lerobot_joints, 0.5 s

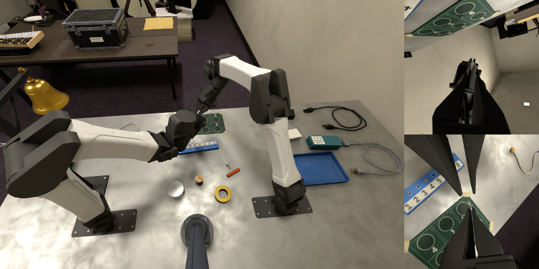R joints 22 44 60 74 54 46, 415 -24 901, -19 56 -81, 44 78 44, 4. L joints 58 4 134 -28 123 -16, 376 -9 917, 88 -38 -28, 47 77 44, 16. Camera -86 -7 1437, 60 -6 -80, -9 -100 0
{"right_j1.pos": 21.6, "right_j2.pos": 43.7, "right_j3.pos": 60.3, "right_j4.pos": 73.7, "right_j5.pos": 54.0, "right_j6.pos": 45.7, "right_grip.pos": 5, "left_j1.pos": 57.8, "left_j2.pos": 3.7, "left_j3.pos": 134.1, "left_j4.pos": -28.1, "left_j5.pos": 123.0, "left_j6.pos": -16.2, "left_grip.pos": 21}

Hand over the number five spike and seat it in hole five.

{"right_j1.pos": 22.3, "right_j2.pos": 43.7, "right_j3.pos": 60.7, "right_j4.pos": 74.8, "right_j5.pos": 53.1, "right_j6.pos": 47.5, "right_grip.pos": 4, "left_j1.pos": 57.0, "left_j2.pos": 5.6, "left_j3.pos": 134.0, "left_j4.pos": -30.2, "left_j5.pos": 122.3, "left_j6.pos": -16.5, "left_grip.pos": 21}
